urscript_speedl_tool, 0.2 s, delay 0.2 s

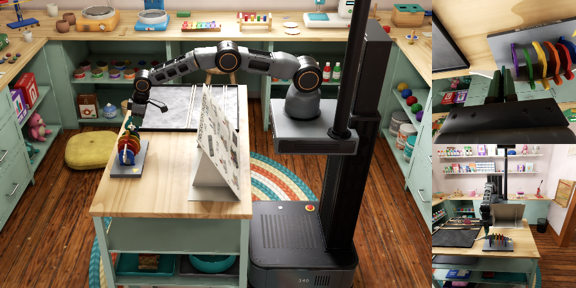R -329 970 1600, -22 98 0, -1 0 -100, 5. Base. Camera 1879, -1 56 83, 100 1 0

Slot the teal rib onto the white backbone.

speedl(in_tool([0.000, -0.006, 0.008, 0.00, 0.00, 0.00]), a=5)
rq_move(248)
set_base([0.000, 0.000, 0.00])
